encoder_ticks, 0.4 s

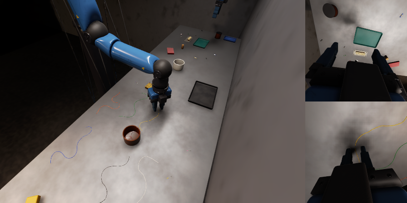R joints 2 8 79 0 -87 38, 485 -233 865, 0 0 -100, -65 -76 0, 26. L joints 45 50 46 0 -96 -45, 518 655 1061, 0 0 -100, 0 -100 0, 94. Torso joints 831. Base. Camera 648 -639 1399, -29 60 -75, 88 47 4
2075,2143,2943,2046,1058,2483,26,2562,2613,2575,2048,956,1534,94,831,0,0,2048

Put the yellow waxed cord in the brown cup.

2075,2146,2930,2047,1070,2483,0,2561,2615,2572,2048,957,1535,94,830,0,0,2048
